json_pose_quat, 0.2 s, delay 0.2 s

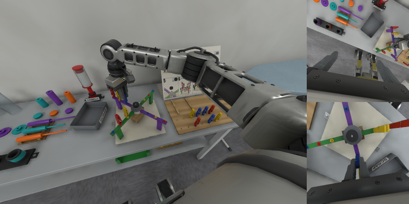R 515 -57 142, 1 0 -100, -57 82 0, 11. L 436 230 425, 0 0 -100, 0 -100 0, 110. Base. Head -24 45. Camera 113 -33 475, 65 -29 -71, -41 -91 0
{"right": {"position": [0.515, -0.057, 0.142], "rotation": [0.003, -0.300, 0.954, 0.000], "gripper": 0.011}, "left": {"position": [0.436, 0.230, 0.425], "rotation": [0.000, -1.000, 0.000, -0.001], "gripper": 0.110}, "base": [0.000, 0.000, 0.000], "head": [-0.419, 0.784]}

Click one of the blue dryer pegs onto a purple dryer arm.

{"right": {"position": [0.516, -0.057, 0.144], "rotation": [0.001, -0.300, 0.954, 0.001], "gripper": 0.000}, "left": {"position": [0.437, 0.230, 0.425], "rotation": [0.000, -1.000, 0.000, 0.000]}}
